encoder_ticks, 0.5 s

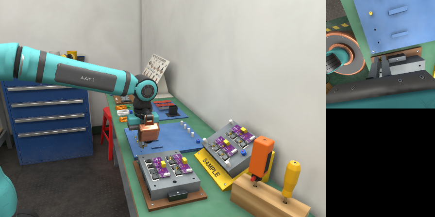R joints 34 -12 118 0 74 99, 445 -258 59, 0 1 -100, 73 -68 0, 8. Base. Camera -185 -689 497, 82 45 -36, 49 -87 3
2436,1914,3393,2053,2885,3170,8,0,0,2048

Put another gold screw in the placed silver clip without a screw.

2650,1908,3371,2048,2914,2958,5,0,0,2048
